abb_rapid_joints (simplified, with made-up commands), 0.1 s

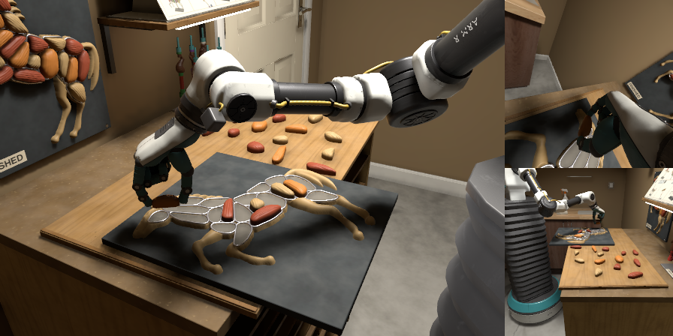R joints -2 45 107 36 -64 16, 447 -428 93, 0 0 -100, 100 -5 0, 27, tips 15 18 124, 15 74 125, 6 45 64, -10 41 58, -22 41 53. Torso joints 443. Base. Camera 414 189 471, -16 -86 -47, -98 19 -1
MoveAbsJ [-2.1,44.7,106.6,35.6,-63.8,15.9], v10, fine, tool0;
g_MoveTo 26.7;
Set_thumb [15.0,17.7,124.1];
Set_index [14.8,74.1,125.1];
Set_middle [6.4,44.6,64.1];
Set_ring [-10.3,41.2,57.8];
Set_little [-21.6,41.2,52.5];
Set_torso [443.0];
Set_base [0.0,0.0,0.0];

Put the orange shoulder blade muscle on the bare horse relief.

MoveAbsJ [-5.8,54.0,106.3,54.5,-56.8,-1.4], v800, fine, tool0;
g_MoveTo 11.7;
Set_thumb [14.1,24.7,123.1];
Set_index [15.7,66.4,124.1];
Set_middle [6.5,44.6,64.0];
Set_ring [-10.4,41.9,57.3];
Set_little [-21.0,41.2,52.3];
Set_base [-0.2,0.2,0.0];
